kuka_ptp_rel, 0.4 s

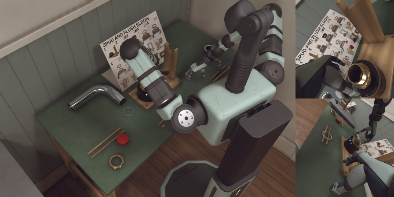R joints 121 41 21 118 2 -6 -95, 417 -158 875, -1 1 -100, 34 94 0, 68, tips 13 -1 104, 20 79 106, 5 79 105, -8 34 55. L joints 126 13 31 115 26 22 -11, 507 100 917, 0 0 -100, -98 20 0, 51, tips 13 6 104, 13 -78 103, 6 -37 62, -8 -34 55. Torso joints 753. Base. Camera -351 591 2013, 54 -31 -79, -50 -86 0

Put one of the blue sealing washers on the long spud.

R: PTP_REL {A1 -0.34, A2 0.09, A3 -0.08, A4 -0.32, A5 -0.22, A6 -0.15, A7 -0.27}
L: PTP_REL {A1 5.51, A2 20.52, A3 -12.78, A4 1.38, A5 -21.54, A6 -16.51, A7 -47.86}
L: GRIP(27.3)
L: SET_thumb({thumb_x 0.3, thumb_y -13.7, thumb_z -12.9})
L: SET_index({index_x 1.0, index_y 13.9, index_z -6.7})
SET_torso({t1 1.3})
